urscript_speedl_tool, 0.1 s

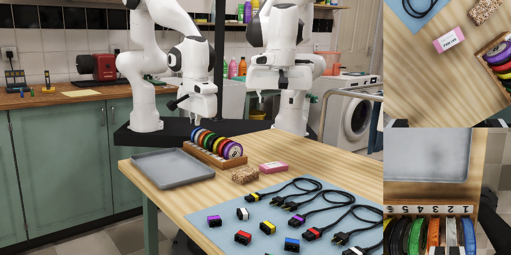R 14 294 1081, 0 100 0, -54 0 84, 4. L 272 199 1001, 0 100 0, -99 0 12, 80. Camera 410, 0 28 96, 100 -1 0

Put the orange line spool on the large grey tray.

speedl(in_tool([0.014, -0.059, 0.070, 0.00, 0.00, 0.00]), a=5) # right
rq_move(232) # right
speedl(in_tool([0.000, 0.000, 0.000, 0.00, 0.00, 0.00]), a=5) # left
rq_move(0) # left
